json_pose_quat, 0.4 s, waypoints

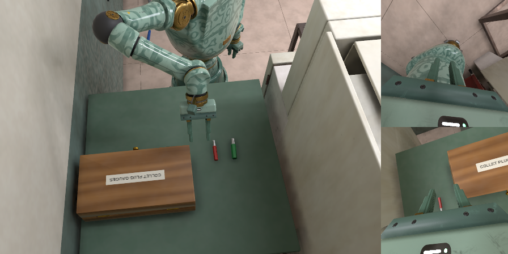R 408 -528 1077, 39 -41 -82, -74 -68 -1, 45. L 38 255 515, -1 1 -100, 99 -16 -1, 24. Base. Camera 738 -955 2086, -32 38 -87, 78 62 -2
{"right": {"position": [0.408, -0.528, 1.077], "rotation": [0.114, 0.873, -0.386, 0.275], "gripper": 0.045}, "left": {"position": [0.038, 0.255, 0.515], "rotation": [0.005, -0.762, -0.648, 0.001], "gripper": 0.024}, "base": [0.000, 0.000, 0.000]}

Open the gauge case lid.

{"right": {"position": [0.271, -0.599, 1.016], "rotation": [0.129, 0.868, -0.373, 0.302]}, "left": {"position": [0.038, 0.256, 0.515]}}
